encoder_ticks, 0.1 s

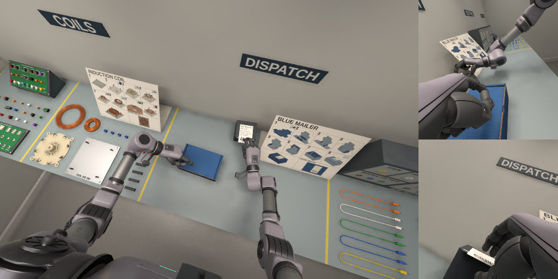R joints 9 0 50 147 -36 -143, 558 -87 940, 73 34 -59, 61 7 79, 33, tips 15 23 125, 23 71 125, 5 71 125, -11 40 66, -27 38 60. L joints -4 24 80 -106 83 109, 335 202 999, -28 -28 -92, -44 89 -14, 0, tips 32 -78 95, 26 -110 121, 5 -40 64, -11 -37 58, -27 -36 55. Torso joints 698. Base. Camera 214 16 1785, 35 10 -93, 28 -96 0
2155,2053,2611,3723,1640,424,33,15,23,125,23,71,125,5,71,125,-11,40,66,-27,38,60,2006,2318,2964,845,2990,3289,0,32,-78,95,26,-110,121,5,-40,64,-11,-37,58,-27,-36,55,698,0,0,2048

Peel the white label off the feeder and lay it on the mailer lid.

2196,2052,2551,3736,1625,406,33,15,23,125,23,70,126,5,71,125,-11,40,65,-27,38,60,2006,2318,2963,846,2990,3289,0,32,-78,95,26,-110,121,5,-40,64,-11,-37,58,-27,-35,55,698,0,0,2048
